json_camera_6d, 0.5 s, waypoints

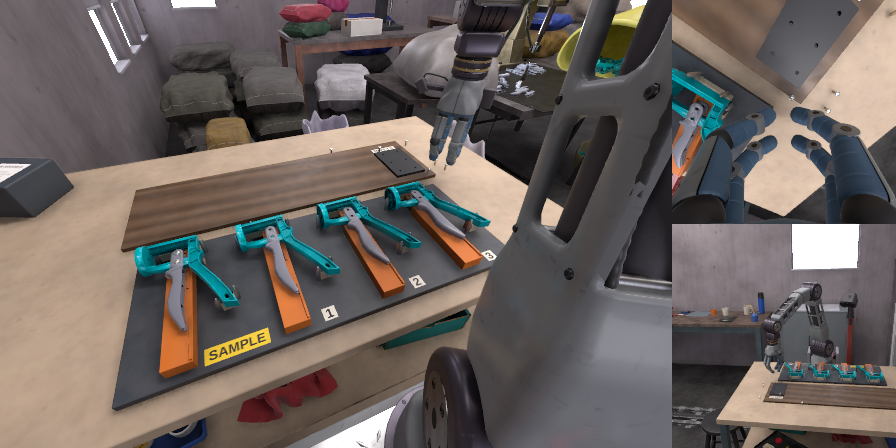R 234 -152 580, 0 74 68, 52 -58 63, 15, tips 18 -16 146, 18 15 146, -18 16 146, -18 -16 146. Base. Head -22 42. Camera 359, 0 -74 -68
{"arm": {"position": [0.234, -0.152, 0.580], "rotation": [-0.853, -0.354, 0.384, 0.522, -0.577, 0.628], "gripper": 0.015, "thumb": [0.018, -0.016, 0.146], "index": [0.018, 0.015, 0.146], "middle": [-0.018, 0.016, 0.146], "ring": [-0.018, -0.016, 0.146]}, "base": [0.000, 0.000, 0.000], "head": [-0.377, 0.742]}

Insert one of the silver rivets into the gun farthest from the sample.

{"arm": {"position": [0.237, -0.143, 0.607], "rotation": [-0.876, -0.328, 0.354, 0.483, -0.599, 0.639], "gripper": 0.016, "thumb": [0.018, -0.016, 0.146], "index": [0.018, 0.016, 0.146], "middle": [-0.018, 0.016, 0.146], "ring": [-0.018, -0.016, 0.146]}, "base": [0.000, 0.000, 0.000], "head": [-0.376, 0.742]}
